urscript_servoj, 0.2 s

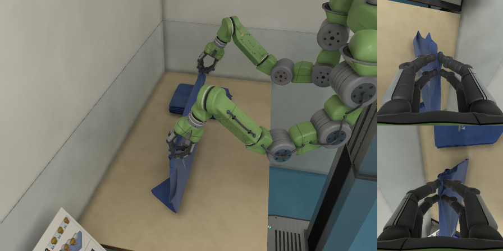R joints 14 -3 68 64 142 127 -56, 607 -301 381, 47 0 -88, -88 0 -47, 0, tips 18 -4 147, 18 12 146, -18 9 146, -18 -8 147. L joints 14 10 43 84 134 139 -64, 610 299 380, 47 -1 -88, 88 0 47, 0, tips 18 1 147, 18 -15 147, -18 -11 147, -18 5 146. Torso joints 841. Base. Camera 405 1113 1130, 15 -78 -61, -98 -19 1
servoj([0.2489, -0.0523, 1.1840, 1.1191, 2.4742, 2.2104, -0.9758]) # right
rq_move(255) # right
set_thumb([0.018, -0.004, 0.147]) # right
set_index([0.018, 0.012, 0.146]) # right
set_middle([-0.018, 0.009, 0.146]) # right
set_ring([-0.018, -0.008, 0.147]) # right
servoj([0.2473, 0.1694, 0.7477, 1.4616, 2.3385, 2.4304, -1.1101]) # left
rq_move(255) # left
set_thumb([0.018, 0.001, 0.147]) # left
set_index([0.018, -0.015, 0.147]) # left
set_middle([-0.018, -0.011, 0.147]) # left
set_ring([-0.018, 0.005, 0.146]) # left
set_torso([0.841])
set_base([0.000, 0.000, 0.0000])

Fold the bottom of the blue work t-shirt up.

servoj([0.2424, 0.0296, 1.1759, 1.0916, 2.4865, 2.2003, -0.9582]) # right
set_thumb([0.018, 0.025, 0.128]) # right
set_index([0.018, -0.026, 0.122]) # right
set_middle([-0.018, -0.028, 0.121]) # right
set_ring([-0.018, 0.030, 0.120]) # right
servoj([0.2439, 0.2443, 0.7413, 1.4346, 2.3642, 2.4109, -1.0833]) # left
set_thumb([0.018, -0.025, 0.128]) # left
set_index([0.018, 0.025, 0.122]) # left
set_middle([-0.018, 0.027, 0.122]) # left
set_ring([-0.018, -0.031, 0.120]) # left
